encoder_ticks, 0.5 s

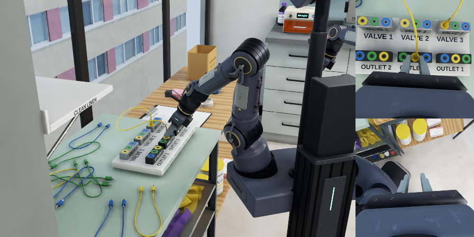R joints -22 -18 -15 113 -11 70 -38, 331 -238 212, 26 26 -93, 71 -71 0, 30. L joints 25 -25 -10 141 -61 31 59, 240 435 81, 32 43 -84, 80 -60 0, 21. Torso joints 413. Base. Camera -1196 779 788, 89 -23 -40, -26 -97 -1
1798,1846,1875,3331,1922,2843,1613,30,2328,1768,1935,3657,1358,2397,2721,21,413,0,0,2048

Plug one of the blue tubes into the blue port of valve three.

1798,1846,1875,3331,1922,2842,1613,30,2270,1624,1995,3660,1498,2555,2660,21,413,0,0,2048
